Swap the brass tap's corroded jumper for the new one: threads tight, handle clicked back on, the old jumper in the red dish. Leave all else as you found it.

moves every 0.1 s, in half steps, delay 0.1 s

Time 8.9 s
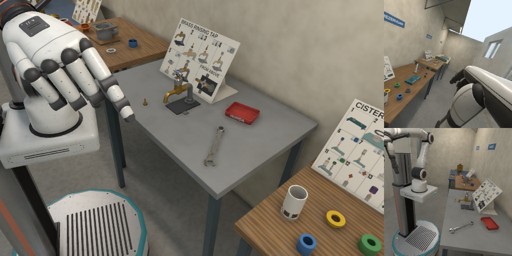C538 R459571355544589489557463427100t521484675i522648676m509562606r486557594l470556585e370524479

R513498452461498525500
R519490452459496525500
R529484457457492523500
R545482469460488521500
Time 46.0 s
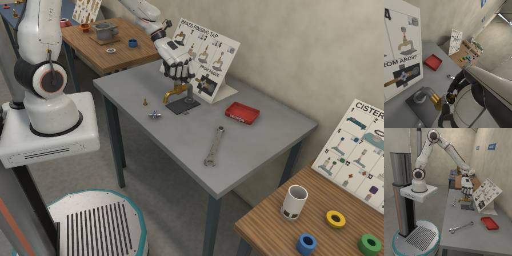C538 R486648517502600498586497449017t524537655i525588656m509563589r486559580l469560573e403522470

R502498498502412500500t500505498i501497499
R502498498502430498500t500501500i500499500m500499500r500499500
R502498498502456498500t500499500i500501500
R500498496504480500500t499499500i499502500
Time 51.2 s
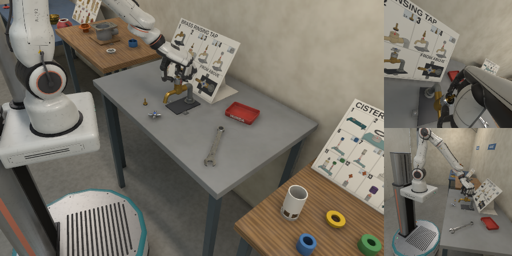C538 R486647518503600500599497511024t524532655i525592656m509564590r486559580l469559572e395517455

R498498498500526500500t500502500i499505500m500498510r500499508l500498505
R498498498500548500500t500504499m500500508r500500505l501497505
R496500498500572500500m500500505r500500503l501498504
R496500498500588500500r500500503
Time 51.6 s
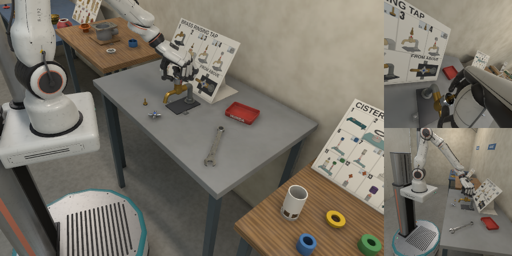C538 R486647517503600501599497485026t523533655i524598656m509562603r486557589l469555580e396518458

R496500500498596500500t501502500m499500502r500500503l501500503
R496500498498600502500r499500503l500500502
R494502498498600502500
R494502500498600502500l500501501
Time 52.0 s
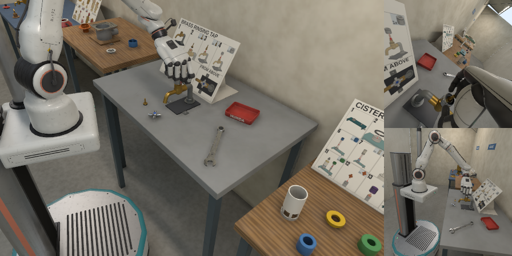C538 R485647517503600499564497423025t524533655i524599656m508562605r486557593l470555583e405523472

R496502500500600502500t500502500r500500501
R496502500500602504500
R496502500500600504500t500501500
R496500500500600502500t500499500
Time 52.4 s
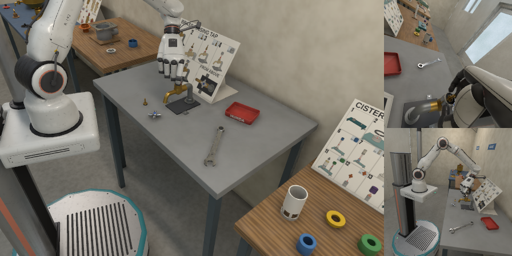C538 R484647517501600497495498400024t524535655i524599656m508562605r486557594l470556584e418533484

R496500500502600502500
R498500502502602502500t500504500i500497500
R498500502502600502500t501506500i501495500
R498500500502594502500
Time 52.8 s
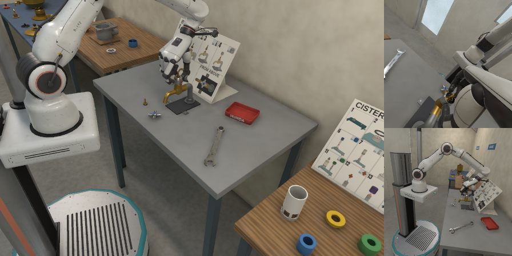C538 R484647518499600497428497431022t524536655i524597656m508562605r486557594l470556584e431543486

R498498498504576502500t500499500i500495500
R498498498504554502500i500495500
R498498498504528500500i500495500
R500498498504504500500i501495500
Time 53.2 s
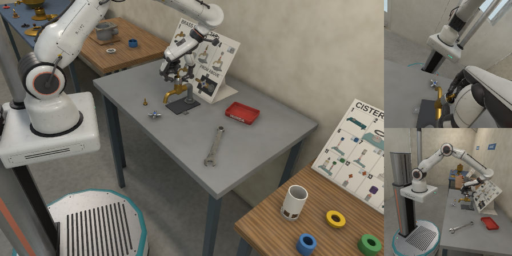C538 R484647519497600498403497475020t523536655i524592657m508561605r486557594l470556584e437545481

R498498496502478500500i501495500
R498498496502454500500t501504499i500498499r500500499
R498498496502428500500t501507498i500496497m500500497r500501496l500500498
R498498496500410500500t501510497i501494496m501500495r500500496l501501496
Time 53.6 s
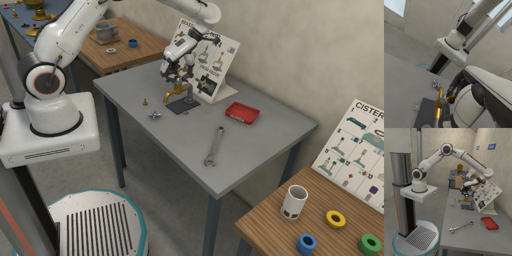C538 R484647518497600500411498454018t524536655i525589657m508561605r486557593l470556584e436544482

R498498496498400498500r500500496
R500496494498398498500t500509497i501493497m500500495r500500496l501501496
R500496494498398498500t500509498m500500495r500501496l501501497
R502496494498398498500r500501496l500501497
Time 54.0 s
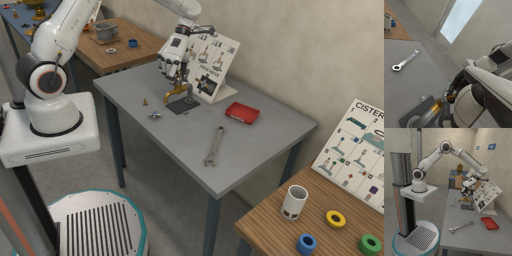C538 R484648518498600499465499406016t524538654i525589656m509562598r486557588l470557579e427540486

R502496494498400498500m500500496r500501496l500501497
R504496494498400498500m500500496r500501496l500501497
R504496496498398498500
R504496496500400498500m500501496r500501497l500501497
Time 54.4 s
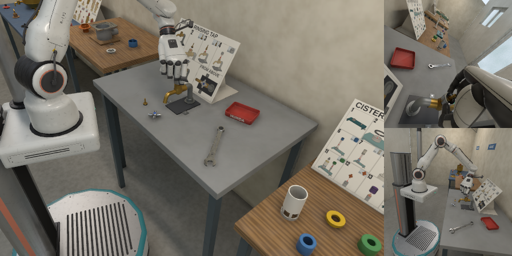C538 R485648517500600498539498408016t524538655i525588656m509562593r486558583l469558575e414530481

R504496496500400498500
R504496498500402498500m500502498r499502498
R504498498502404498500
R504498498502406498500
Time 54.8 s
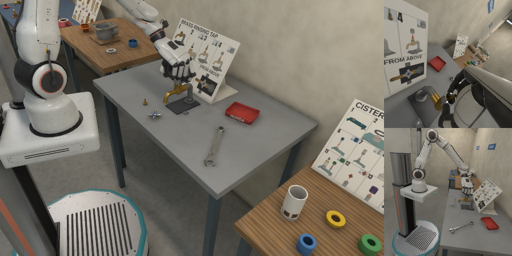C538 R486648517502600498591498459017t524537655i525588656m509563590r486560580l469559573e402521467

R502498498502422498500
R502496498502444498500
R502494498502470500500
R502492498
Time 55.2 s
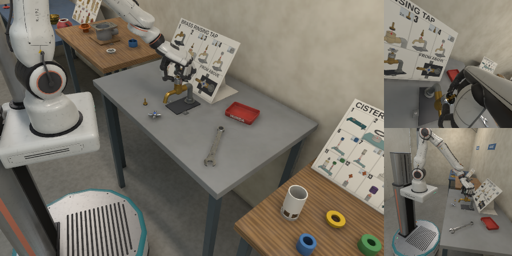C538 R486647518503600500600497509017t524537655i525588656m509564590r485560580l469559573e395518456

hold
hold
Rt500507497i501495498r500501499
R502492496t500502499i500498499
R502496496t500499500i500501500r500499500
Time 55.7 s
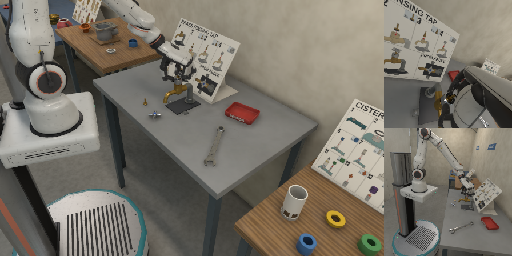C538 R486647518503600500599497511018t524537655i525588657m509564590r486561580l469559572e395517455

R502500498t500499500i500501500r500499500
Rt500499500i500502500
Rt499498500i499503500
Rt499495500i499507500m500499502r500500502l500499502
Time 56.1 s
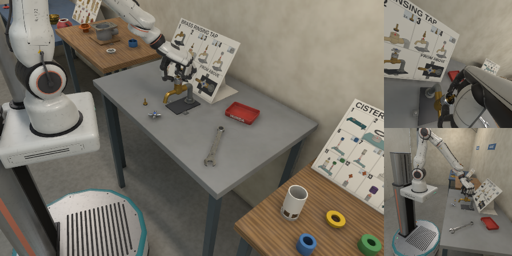C538 R486647518503600500599497511021t524535655i525590657m509564590r486560580l469559572e395517455

R500500498t499495499i499508499m500499508r500499502
Rt499498499m500499508r500498508l501497507
Rt500503500i500503500m500500509r500499506l501499504
R500498498500502500500t500504500m500499508r500499504l502497505
